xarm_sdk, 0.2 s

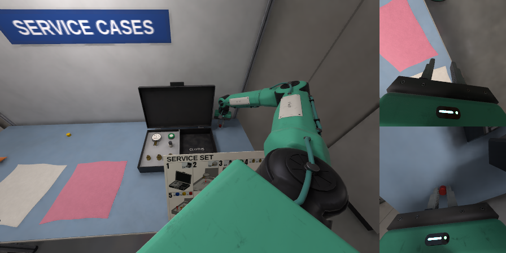R 508 -688 19, 0 -1 -100, 81 59 -1, 19. L 545 357 211, 1 0 -100, -30 95 0, 40. Base. Head -40 43. Camera 118 -54 666, 56 -47 -68, -64 -76 0
right.set_servo_cartesian([507.9, -687.5, 19.1, -179.6, 0.2, 126.4])
right.set_gripper_position(145)
left.set_servo_cartesian([545.3, 357.0, 210.6, -179.8, 0.3, -162.6])
left.set_gripper_position(308)
base.move(0.0, 0.0, 0.0)
head.move(-40.1, 43.1)

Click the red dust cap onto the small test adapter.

right.set_servo_cartesian([507.8, -687.8, 35.9, -179.6, 0.2, 126.3])
right.set_gripper_position(84)
left.set_servo_cartesian([545.3, 356.7, 210.7, -179.7, 0.2, -162.6])
base.move(0.0, -0.1, 0.0)
